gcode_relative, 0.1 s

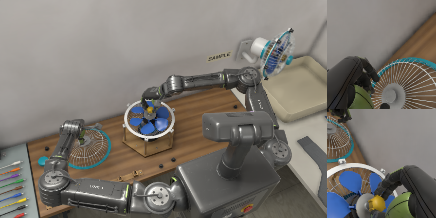R 526 45 201, 0 0 -100, 82 57 0, 23, tips 15 27 124, 24 65 125, 6 65 125, -10 42 56, -22 41 51. L 567 363 92, 0 0 -100, -98 22 0, 25, tips 16 -19 107, 16 -75 108, 6 -43 74, -10 -40 66, -21 -39 59. Base. Camera -281 403 1222, 58 -31 -76, -41 -91 6

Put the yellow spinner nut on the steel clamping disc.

T1 G91 G1 X0.0 Y0.3 Z-1.2 A0.5 B0.0 C0.0 S7.8
T2 G91 G1 X0.0 Y0.0 Z0.0 A0.0 B0.0 C0.0 S25.6
